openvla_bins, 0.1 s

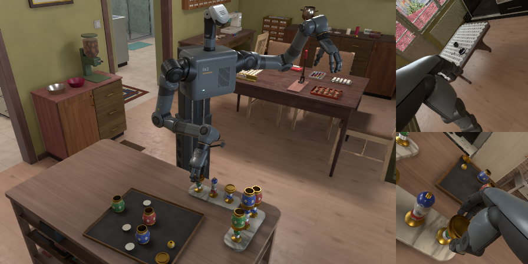R 6 218 1501, -2 87 49, -48 42 -77, 49, tips 16 14 124, 26 79 125, 6 79 125, -14 43 56. L 644 -331 1572, -2 87 49, -49 -43 76, 96, tips 17 13 122, 29 -106 123, 6 -107 125, -18 -107 121. Camera 1020, 2 -87 -49

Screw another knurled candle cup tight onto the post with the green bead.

128 123 124 128 127 128 135 128 127 128 128 129 128 128 130 128 128 128 128 128 128 128 128 128 128 255 128 128 128 128 128 128 128 128 128 128 128 128
